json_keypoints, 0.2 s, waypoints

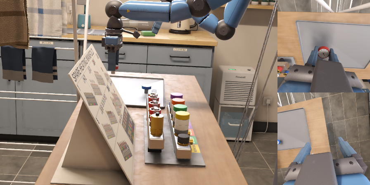R 519 -323 1085, 34 0 -94, 0 -100 0, 94. L 688 118 985, 0 1 -100, -17 -99 -1, 38. Base. Camera 577 1770 1338, 0 -96 -27, -100 -2 5
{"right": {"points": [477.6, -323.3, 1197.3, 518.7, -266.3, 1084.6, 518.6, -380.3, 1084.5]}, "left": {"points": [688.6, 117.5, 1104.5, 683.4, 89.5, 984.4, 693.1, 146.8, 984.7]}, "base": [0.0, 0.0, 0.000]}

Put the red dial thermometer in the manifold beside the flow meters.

{"right": {"points": [476.9, -323.4, 1205.9, 518.0, -266.4, 1093.2, 517.9, -380.4, 1093.2]}, "left": {"points": [688.8, 118.5, 1113.1, 686.8, 109.2, 993.1, 690.1, 129.0, 993.2]}, "base": [0.0, 0.1, 0.000]}
